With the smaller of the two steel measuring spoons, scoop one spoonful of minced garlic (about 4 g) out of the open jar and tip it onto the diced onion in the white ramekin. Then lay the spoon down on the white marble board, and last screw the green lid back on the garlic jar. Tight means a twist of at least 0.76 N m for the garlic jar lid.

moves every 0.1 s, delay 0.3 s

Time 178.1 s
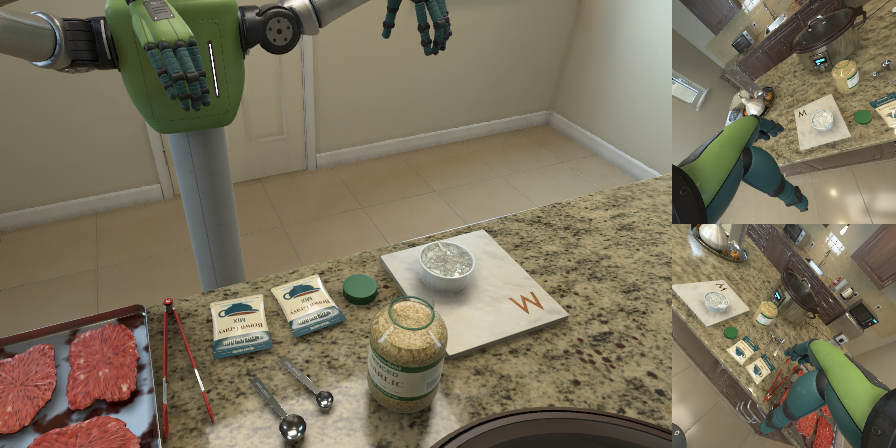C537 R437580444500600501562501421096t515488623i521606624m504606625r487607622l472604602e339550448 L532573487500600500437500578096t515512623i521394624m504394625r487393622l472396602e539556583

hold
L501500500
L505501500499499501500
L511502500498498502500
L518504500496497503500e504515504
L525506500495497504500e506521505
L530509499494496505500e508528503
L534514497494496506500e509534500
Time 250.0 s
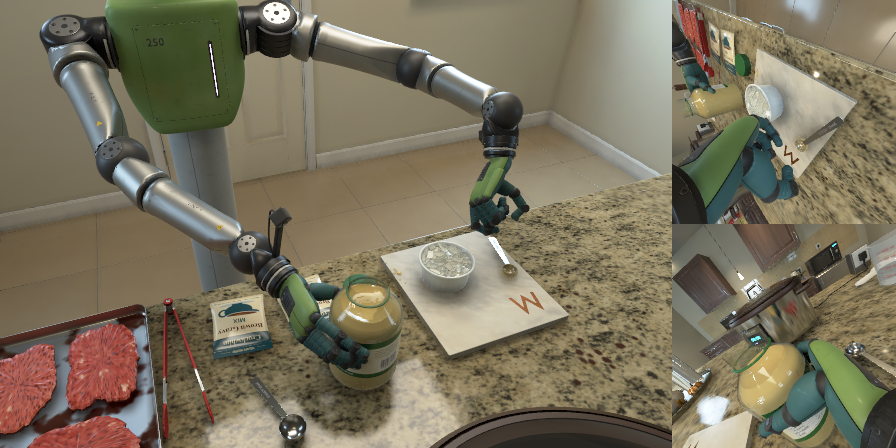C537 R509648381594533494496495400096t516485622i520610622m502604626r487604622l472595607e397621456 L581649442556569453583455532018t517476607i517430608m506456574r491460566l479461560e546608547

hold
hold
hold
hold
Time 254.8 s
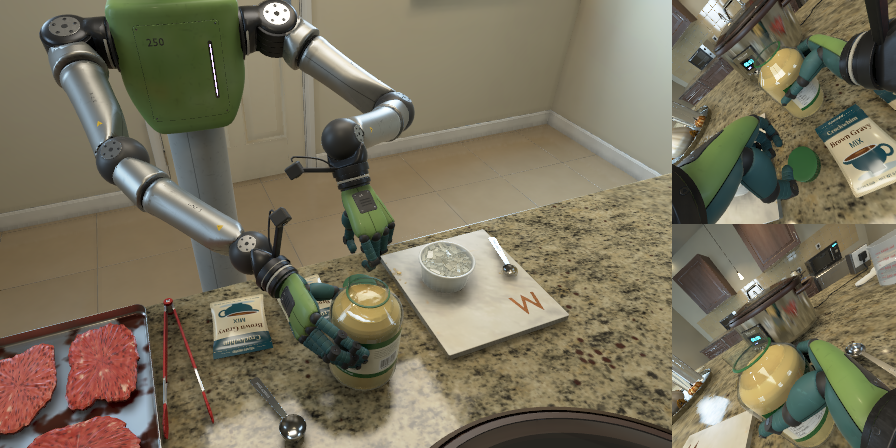C537 R509648381594533494496495400096t516485622i520610622m502604626r487604622l472595607e397621456 L509652422500600500454500589018t517476607i517430608m506456574r491460566l479461560e531625521

Lt500501502i500498504m500500502
Lt501507510i499490512m499499515r499501505l500500502
Lt500520517i501476517m498481539r498495532l502503517
Lt500529515i504470512m498451547r497466553l498485542
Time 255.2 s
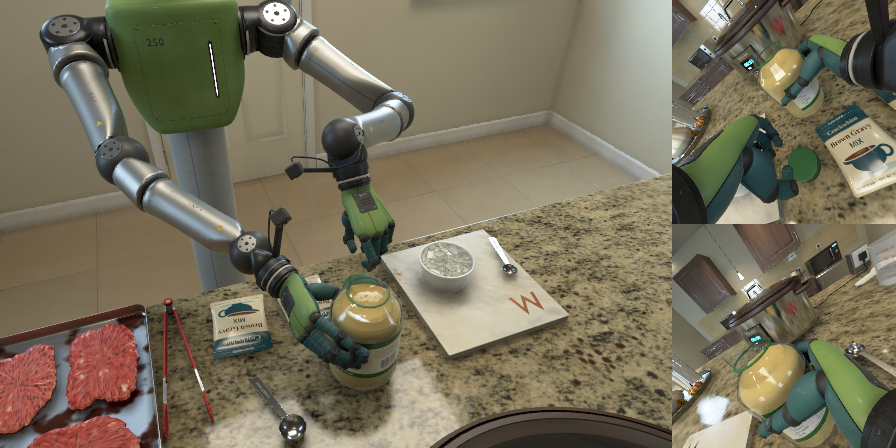C537 R509648381594533494496495400096t516485622i520610622m502604626r487604622l472595607e397621456 L509652422500600500454500589018t517476607i517430608m506456574r491460566l479461560e531625521

Lt498528506i504477503m499442533r495445548l494450544
Lt498516500i503492500m500462513r496447525l492437525
Lt498507498i502497499m500480500r501467504l494453503
Li501497499m500491499r502483498l499480495
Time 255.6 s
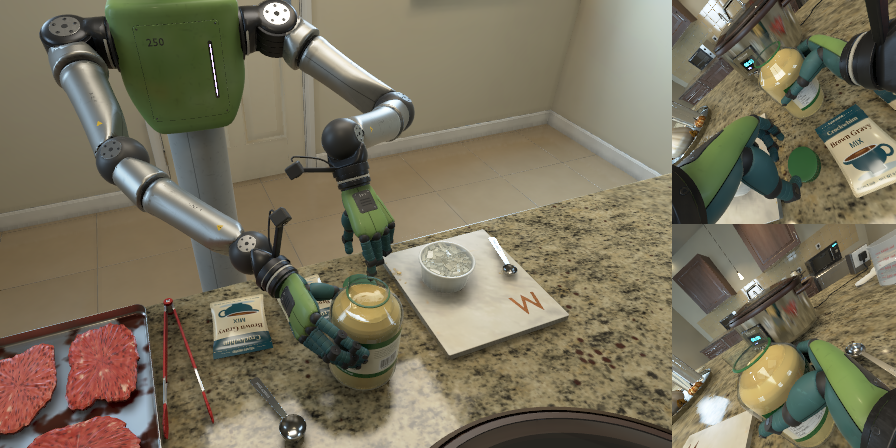C537 R509648381594533494496495400096t516485622i520610622m502604626r487604622l472595607e397621456 L509652422500600500454500589058t517495624i517405625m504439614r489455599l480463580e531625521

Lr502489498l500491495
hold
Ll500496498
L500501500t500492501i500507501m500504500r500503499l500501501
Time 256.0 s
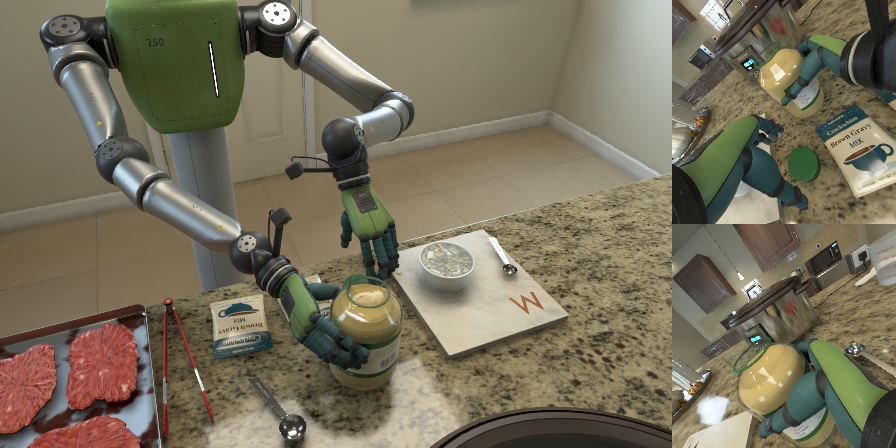C537 R509648381594533494496495400096t516485622i520610622m502604626r487604622l472595607e397621456 L509652422500600500454500589096t515511623i521395624m504395625r487398623l472400605e531625521

L500507499t500490501i500509501m500510500r500509500l500506504
L501513498t500491501m500512500r500511500l500509505
L501516497t500494500i500505500m500506500r500505500
L501518498t500497500i500501500m500501500r500505500l500502501
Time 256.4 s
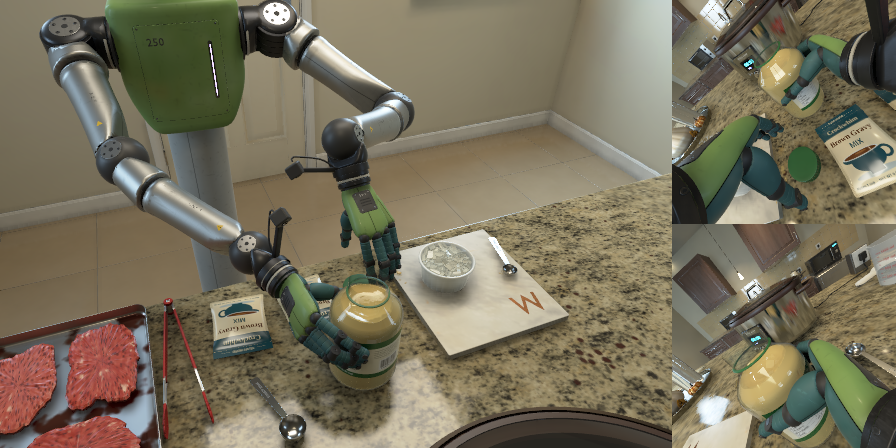C537 R509648381594533494496495400096t516485622i520610622m502604626r487604622l472595607e397621456 L509652422500600500454500589096t515510623i521396625m504394625r487394622l472395602e531625521

L500519498t500493501i500504501m500501501l501502501
L500518499t500500501i500502500m500502500
L500515499t500501500
L500513500
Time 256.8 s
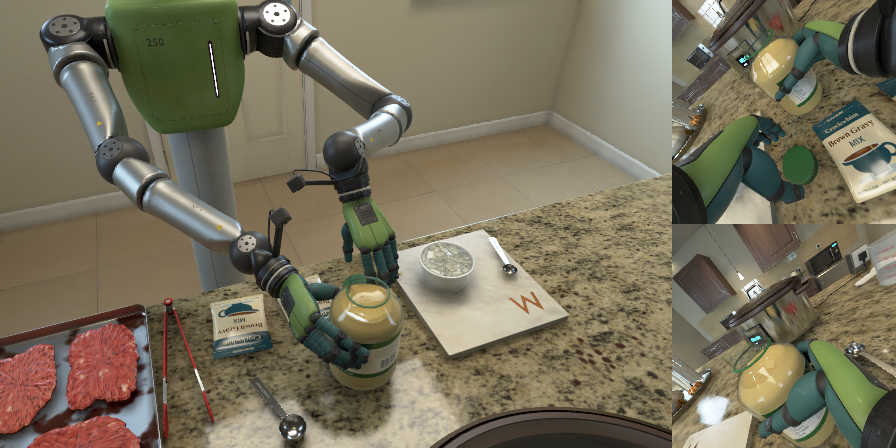C537 R509648381594533494496495400096t516485622i520610622m502604626r487604622l472595607e397621456 L509659421500600500454500589080t515500624i521405625m504404625r487404622l472404607e530627521

L500511501
L501508501
hold
L500501500
